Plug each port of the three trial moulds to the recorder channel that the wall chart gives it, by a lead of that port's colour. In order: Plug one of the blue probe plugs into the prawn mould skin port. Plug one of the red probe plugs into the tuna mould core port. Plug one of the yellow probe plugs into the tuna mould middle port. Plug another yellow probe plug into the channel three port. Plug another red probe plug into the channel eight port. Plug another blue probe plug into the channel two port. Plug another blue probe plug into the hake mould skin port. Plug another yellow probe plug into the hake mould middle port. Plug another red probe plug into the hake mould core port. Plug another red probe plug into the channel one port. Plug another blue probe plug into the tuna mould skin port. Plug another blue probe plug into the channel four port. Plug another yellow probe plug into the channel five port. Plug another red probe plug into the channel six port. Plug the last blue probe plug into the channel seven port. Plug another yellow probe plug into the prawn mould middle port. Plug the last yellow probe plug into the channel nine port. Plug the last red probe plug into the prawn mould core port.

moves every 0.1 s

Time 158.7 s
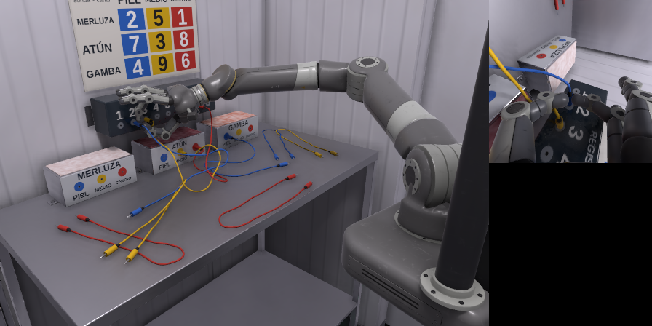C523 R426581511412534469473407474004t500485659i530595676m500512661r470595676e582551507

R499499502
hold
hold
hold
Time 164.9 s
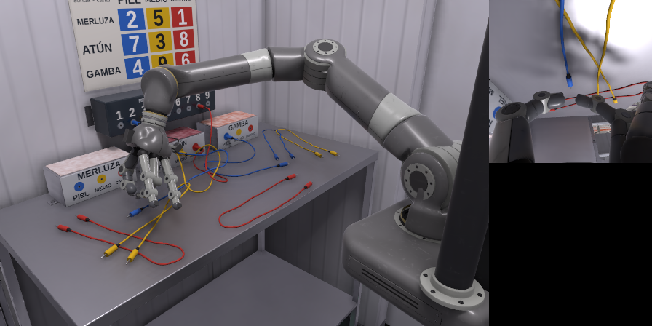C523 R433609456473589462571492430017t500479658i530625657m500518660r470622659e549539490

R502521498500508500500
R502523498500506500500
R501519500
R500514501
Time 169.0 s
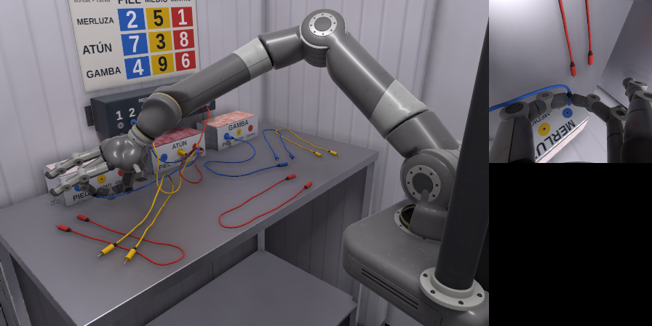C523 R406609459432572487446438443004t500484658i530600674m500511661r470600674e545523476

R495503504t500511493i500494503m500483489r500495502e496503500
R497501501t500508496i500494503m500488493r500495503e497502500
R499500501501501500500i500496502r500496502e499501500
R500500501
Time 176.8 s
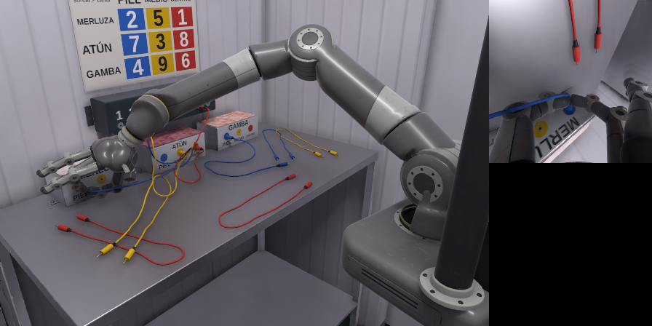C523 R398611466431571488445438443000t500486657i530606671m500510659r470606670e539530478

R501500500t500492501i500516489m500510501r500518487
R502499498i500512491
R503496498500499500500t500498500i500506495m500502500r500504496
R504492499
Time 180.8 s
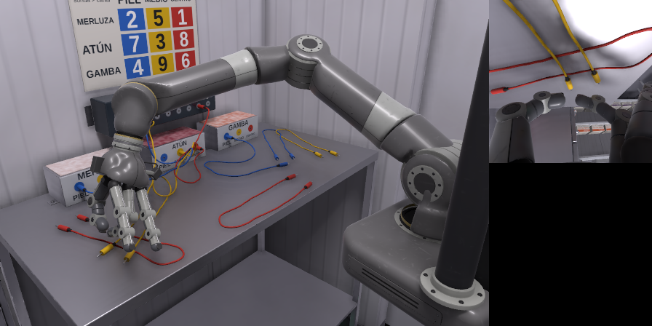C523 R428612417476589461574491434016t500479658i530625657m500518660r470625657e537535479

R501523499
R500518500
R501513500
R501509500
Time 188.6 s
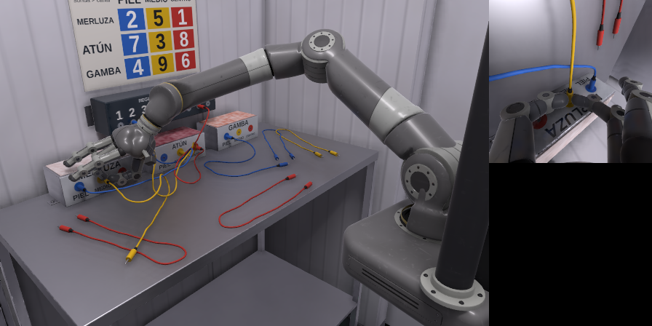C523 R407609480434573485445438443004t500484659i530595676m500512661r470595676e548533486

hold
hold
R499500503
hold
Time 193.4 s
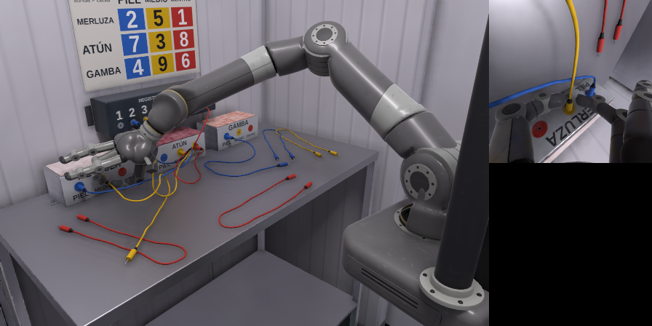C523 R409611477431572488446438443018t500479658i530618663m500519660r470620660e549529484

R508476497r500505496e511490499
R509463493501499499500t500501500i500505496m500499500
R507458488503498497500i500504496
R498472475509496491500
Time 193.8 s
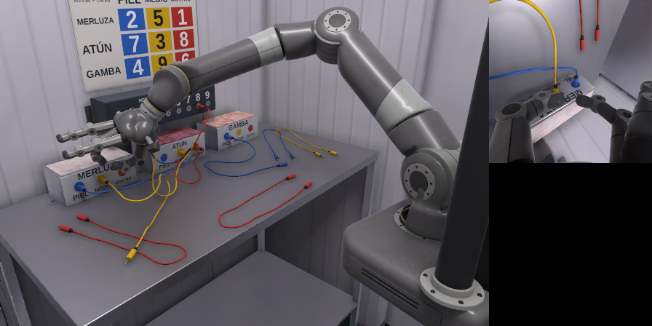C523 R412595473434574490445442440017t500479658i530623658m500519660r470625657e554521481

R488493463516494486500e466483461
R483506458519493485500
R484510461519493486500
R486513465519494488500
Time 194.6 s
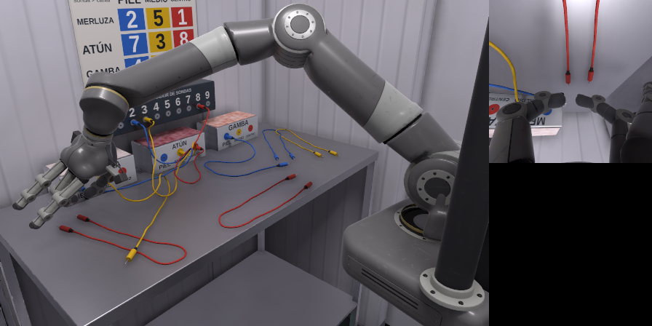C523 R404607448458589518446491416016t500480658i530624657m500519660r470625657e528519450

R500509501
R498503500
R499501500
hold
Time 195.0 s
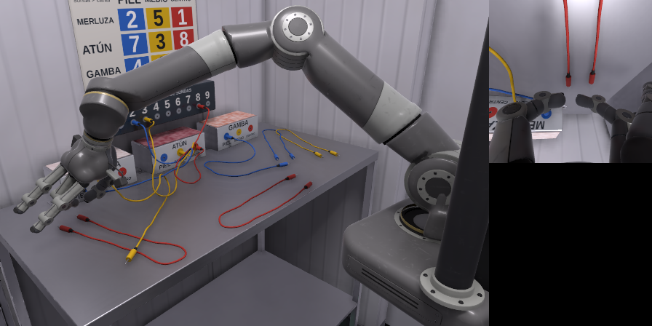C523 R403609448458589518446491416016t500480658i530624657m500519660r470625657e526520450

hold
R500502500
R501511500500498500500
R502521499500497500500
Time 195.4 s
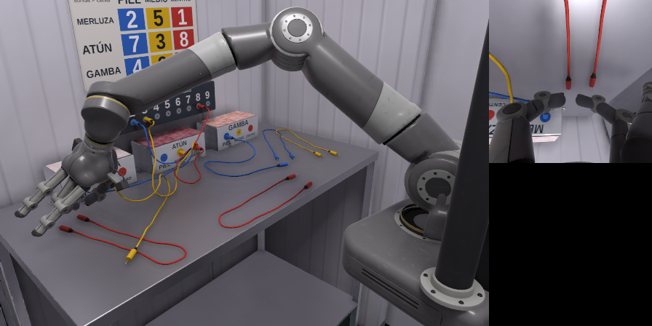C523 R403611448458589517447491416016t500480658i530624657m500519660r470625657e526521451

R501523499
R500518500
R500512499
R501508500
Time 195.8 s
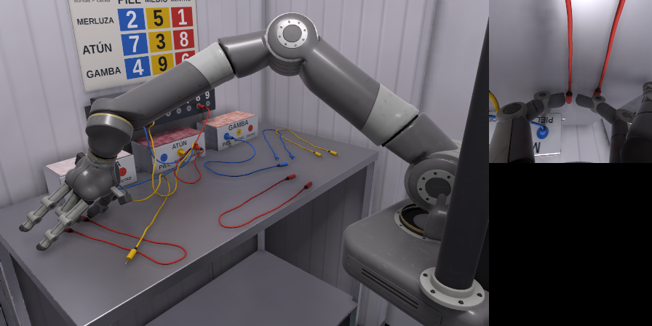C523 R404619447457589517448491415016t500480658i530624657m500519660r470625657e525523451

hold
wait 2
R501500500t500504500m500495500
R502500499
Rt500504500m500495500
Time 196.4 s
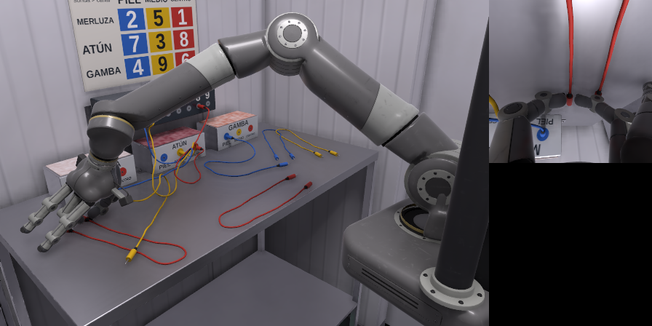C523 R404620447457589517448491415011t500482658i530624657m500516660r470625657e525523451

Rt500504500m500495500
Rm500495500
Rt500501500m500495500
Rt500501498i500498502m500495497r500498502
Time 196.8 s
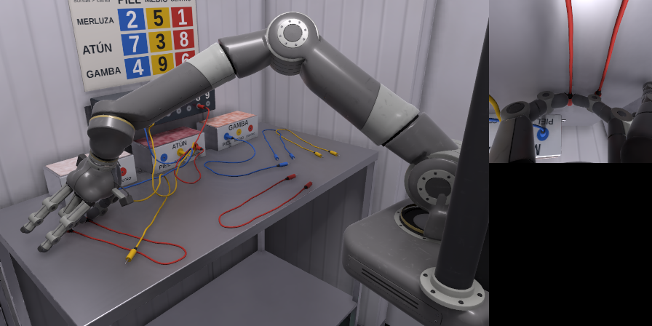C523 R404620447457589517448491415005t500484658i530624657m500512661r470625657e525523451

R500499500i500496504r500496504
Rt500504498i500495505m500494497r500494505
R500497500i500495504
R500491500499500501500t500505498i500498502m500494497
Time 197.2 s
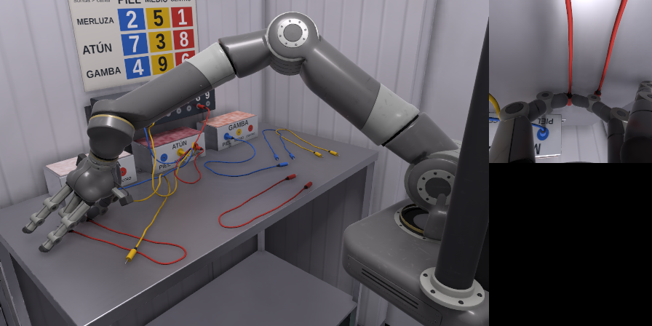C523 R404619447457589517448491415005t500484658i530621660m500511660r470620661e525523451

R500485501497501502500t500506497m500493496r500496503
R501478501496502502500
R502473503494502503500t500506497i500501499m500491495r500495503e515492512
R509468513488504507500
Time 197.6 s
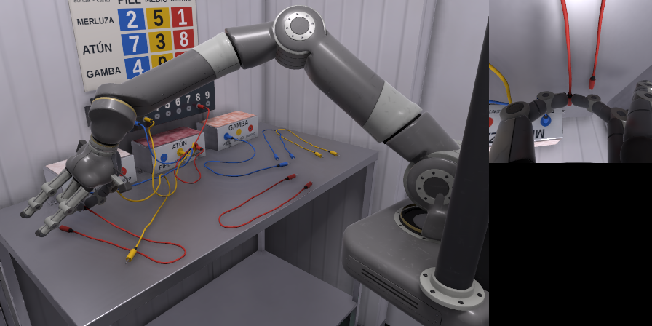C523 R404610447455588512447484417004t500484658i530618663m500512660r470615665e529520454

R516467526482507511500t500507496i500499500m500490494r500497502
R522471536480508513500t500508496m500489494r500498502e549486534
R526478540480508514500i500501499m500488493r500497502e551488531
R527484543482507513500e551497535
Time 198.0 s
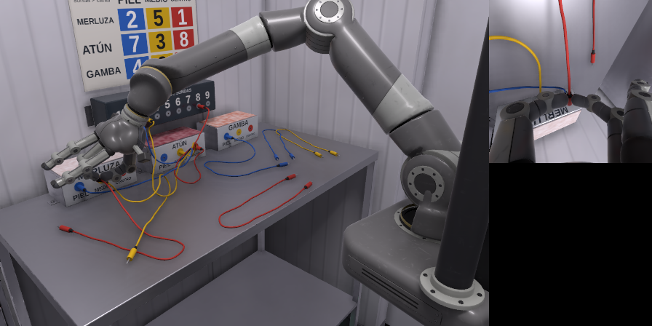C523 R412598461440580495443453432004t500484658i530612667m500512660r470612667e548513468

R528489546486506511500t500509495m500486492r500497502e547508539
R527500545492503507500
R524510541496501503500t500510494i500503498m500485491r500497502
R515522528
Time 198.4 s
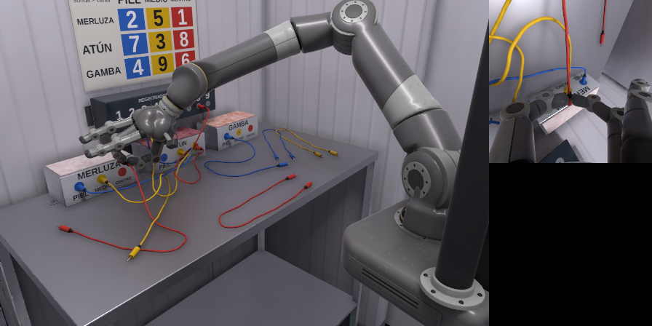C523 R422596478432572489445439442004t500484659i530612668m500512660r470609669e565517483

R508531514t500511493i500502498m500484490r500497502
R504529504
R504521500t500512493i500499500m500482489r500497502
R502512500i500495503m500481488
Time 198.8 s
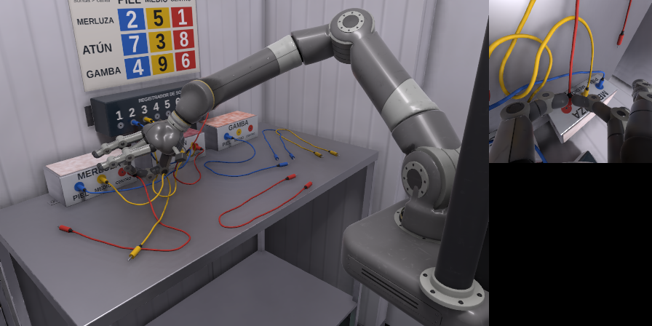C523 R426608484431572488446438443004t500484659i530613666m500512660r470606671e565523487

R498505501t500513492i500493505m500480488r500497502
R497501501i500492505m500479487r500497501
hold
R500500500t500515491m500478486r500497501
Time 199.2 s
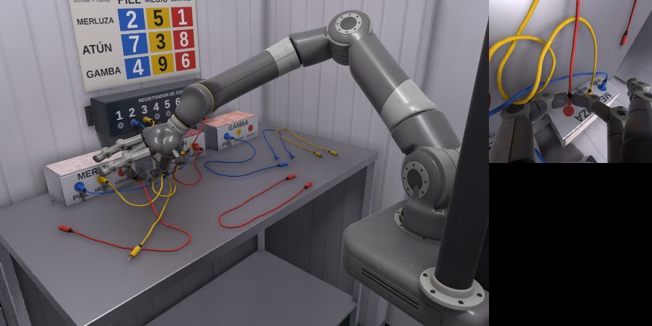C523 R425610484432572488445439443004t500484659i530605671m500511661r470602673e564523487

Ri500496502m500477485r500498501
hold
Rt500516490i500495502m500476484r500497502
Rt500517489i500495502m500475483
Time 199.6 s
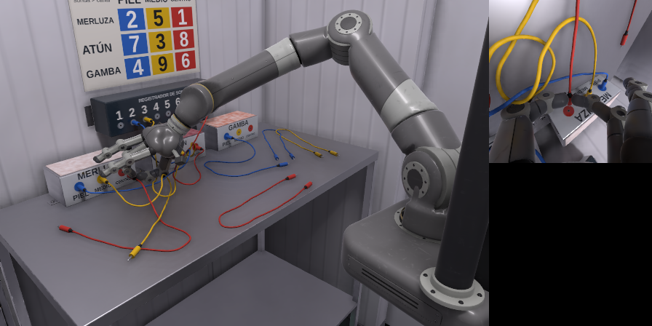C523 R425610484432572488445439443004t500485659i530601673m500511661r470600674e564523487

R498500502i500496502r500497502
R495499506500502500500i500497502m500474482r500497501
R493499508
R494499506
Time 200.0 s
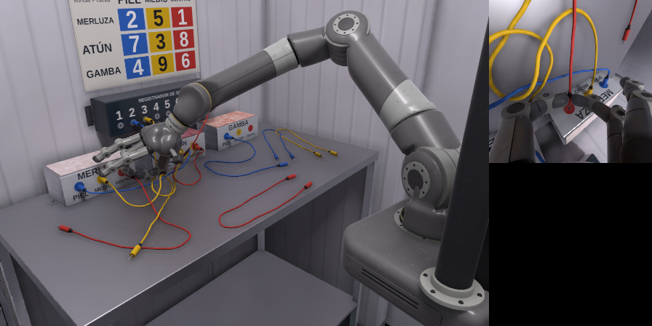C523 R423609486432572489444439444004t500485659i530596676m500512661r470596676e562524487

R496500505
R496499504t500518488i500499500r500499501
R497500503
R497500503
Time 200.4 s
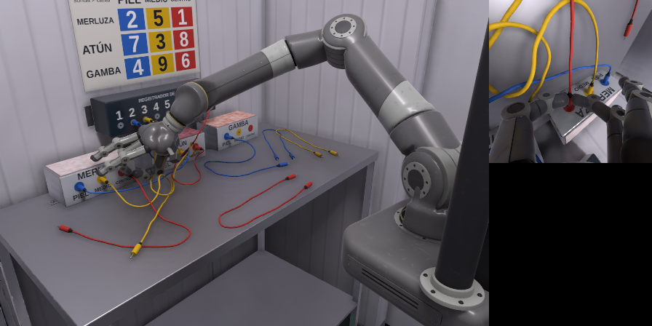C523 R421609488432572489444439444004t500485659i530595676m500512661r470595676e561525488

R498500503
hold
hold
R497499503
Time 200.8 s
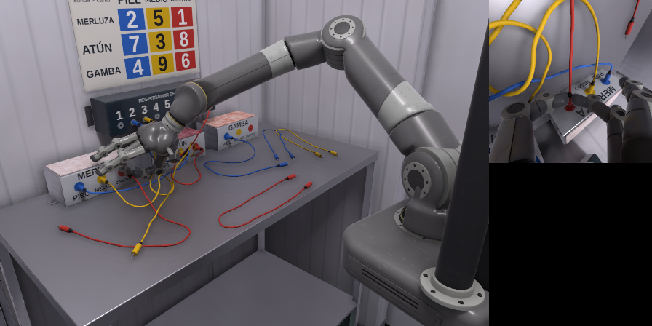C523 R421609489431572489444439444004t500485659i530595676m500512661r470595676e561526488

R496499505
R495500506
R495500506
R495499507
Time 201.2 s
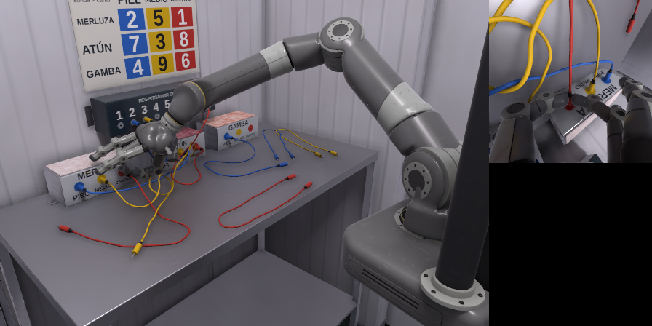C523 R419609490432572489444439444004t500485659i530595676m500512661r470595677e560527488

R494499507
R494499507500501501500
R494499508
hold
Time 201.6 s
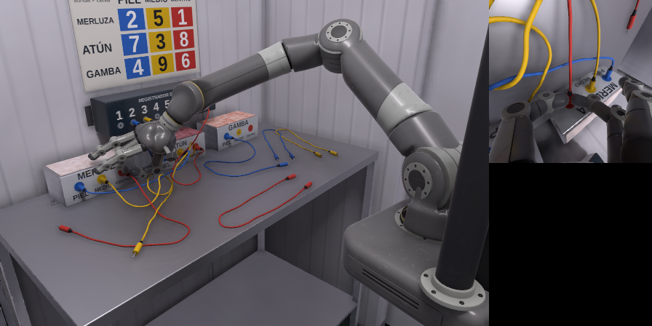C523 R418609491431572489444438445004t500485659i530595676m500512661r470595677e559528489

hold
hold
R499500502
R500500500t500514491i500505498m500478486r500506497
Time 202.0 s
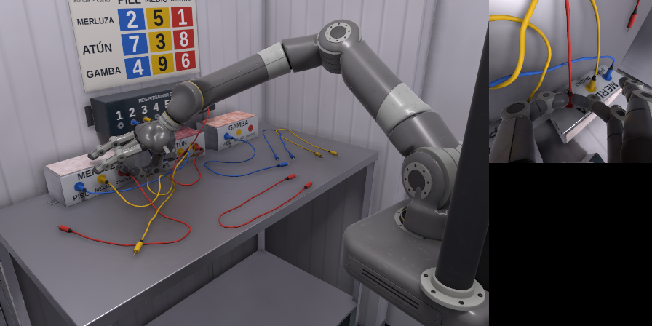C523 R418609491431572489444438445004t500485659i530595676m500512661r470595677e559528489

Rt500504496i500518490m500492494r500517491
R501500500t500496499i500520489m500504498r500521488
Rt500494500i500516490m500507499r500519488
R502498499t500494500i500514489m500508500r500513490
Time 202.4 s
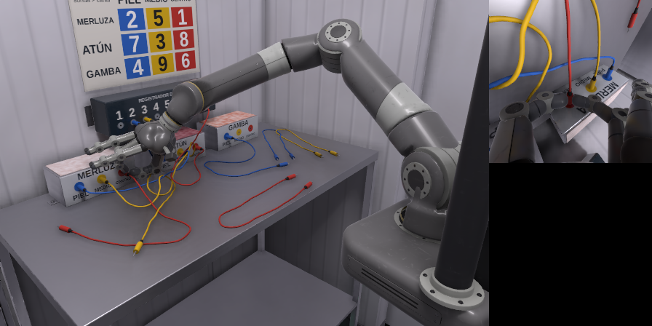C523 R418609491431572489444438445008t500483658i530615665m500514659r470615665e559528489

R505488496t500496500i500506495r500508493
R509477493i500506495m500502500
R513466485t500500499i500505496r500505496
R512462475501499499500i500505496r500503497
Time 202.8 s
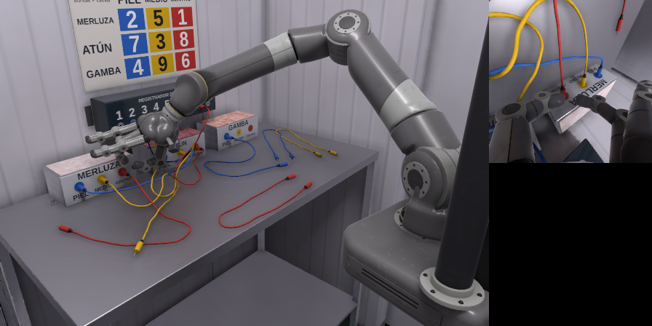C523 R422600488431571490444438445017t500479658i530620662m500519660r470619662e564521486

R499471462505497495500i500505496r500505496
R485486454509495492500r500505496
R474497453511493490500e462489468
R472503456512493490500e458498470
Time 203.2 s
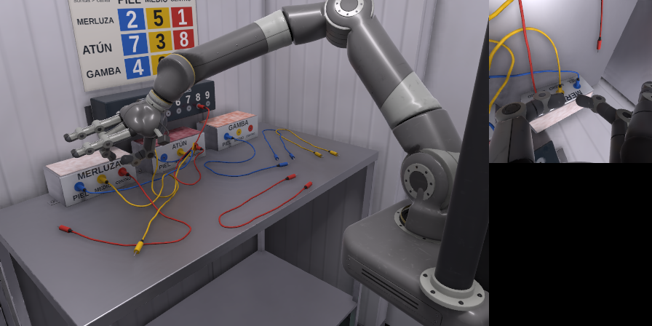C523 R418593469439579494443451434017t500479658i530624658m500519660r470623658e556512472

R472505459513494490500i500501499e456501467
R472505457513493491500e456503464
R472506456514493491500e456507463
R471507456514493492500
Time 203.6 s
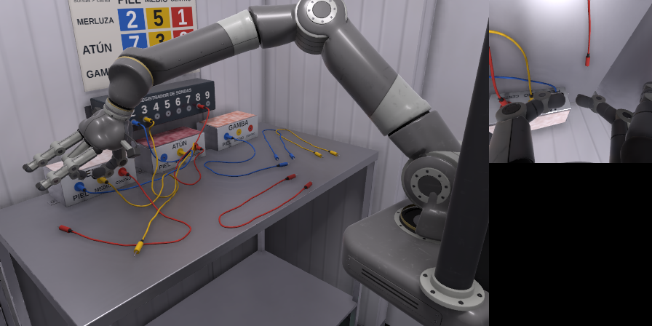C523 R407595451450587504446473420017t500479658i530625657m500519660r470625657e537514457

R473512460513494493500
R479521467511495495500
R487526479508497497500
R496525491
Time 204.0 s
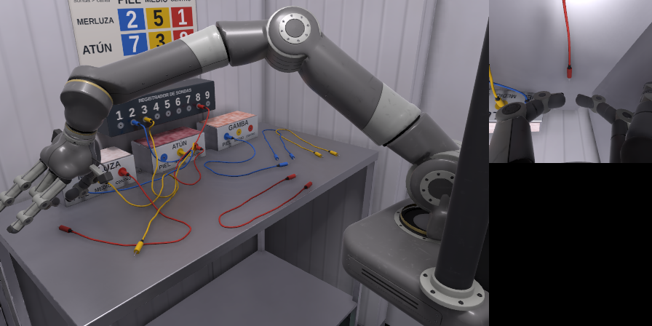C523 R398603437457589515451491413017t500479658i530625657m500519660r470625657e523521444

R501518498
R500509501
hold
hold
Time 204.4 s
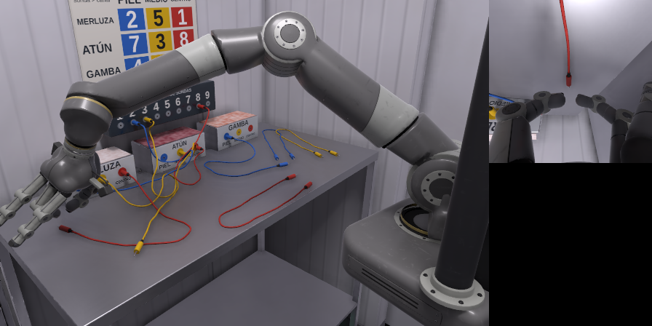C523 R397609436457589516451491413017t500479658i530625657m500519660r470625657e521522443

R500500500
hold
hold
R501511500500498500500
R501521499500497500500
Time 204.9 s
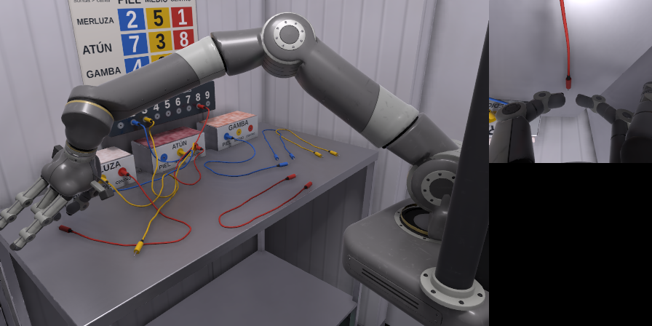C523 R398612436456589515452491413017t500479658i530625657m500519660r470625657e521523444

R500523500
R500519499
R501513500
R500508500
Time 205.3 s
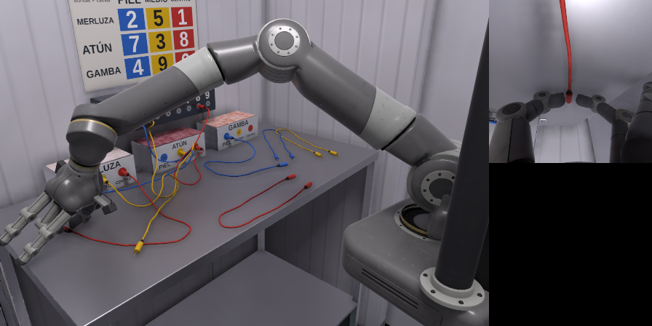C523 R398619436456589514453491412017t500479658i530625657m500519660r470625657e519525445

R500504500
hold
hold
Rt500504500m500495500
hold
